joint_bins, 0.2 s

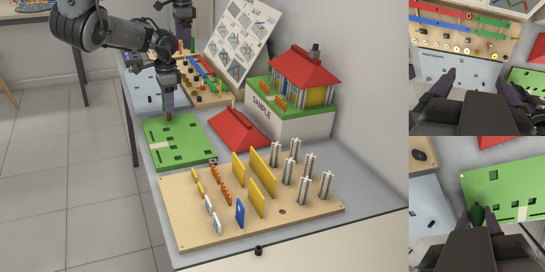R joints -15 -8 -52 76 46 -66 8, 185 60 61, 0 0 -100, 0 -100 0, 36. L joints -22 -1 5 117 6 -94 -11, 300 280 196, 0 0 -100, 0 -100 0, 94. Torso joints 686. Base. Camera 2 -941 611, 24 80 -55, 95 -30 -1

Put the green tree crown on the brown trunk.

128 127 130 125 125 131 129 73 128 128 128 128 128 128 128 255 128 128 128 128
